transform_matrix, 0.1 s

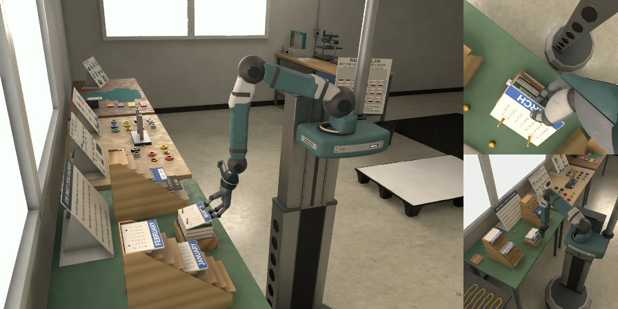R -73 -463 953, -12 -84 -53, 0 54 -84, 17, tips 15 32 124, 21 61 125, 4 67 126. Base. Camera 1217 -819 1750, -87 31 -38, 33 95 2
matrix: -0.993 -0.001 -0.116 -0.073 0.098 0.535 -0.839 -0.463 0.063 -0.845 -0.532 0.953; gripper: 0.017; thumb: 0.015 0.032 0.124; index: 0.021 0.061 0.125; middle: 0.004 0.067 0.126
base: 0.000 0.000 0.000

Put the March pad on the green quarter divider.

matrix: -0.992 0.013 -0.129 -0.074 0.115 0.545 -0.831 -0.445 0.060 -0.838 -0.542 0.953; gripper: 0.015; index: 0.022 0.061 0.125; middle: 0.004 0.063 0.126
